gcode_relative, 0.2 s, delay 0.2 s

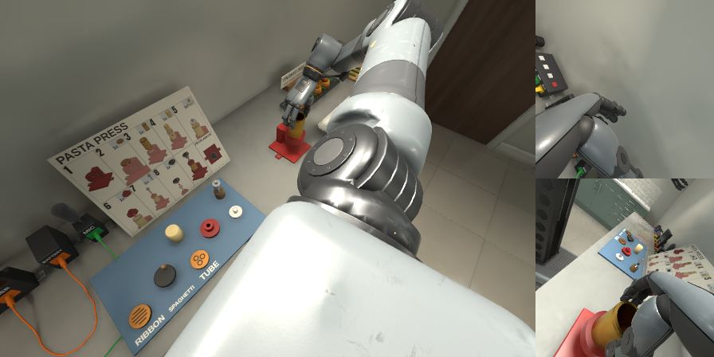R 345 -630 160, 2 0 -100, 21 98 1, 62, tips 17 7 124, 27 85 124, 6 86 125, -13 40 66. L 475 281 495, 50 -87 4, -82 -45 36, 96, tips 17 13 122, 29 -106 123, 6 -107 125, -18 -107 121. Base. Head -56 55. Camera 90 -60 679, 32 -47 -82, -83 -56 0

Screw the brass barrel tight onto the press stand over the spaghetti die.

T1 G91 G1 X-0.3 Y-0.2 Z0.3 A-0.1 B-0.1 C1.0 S61.8
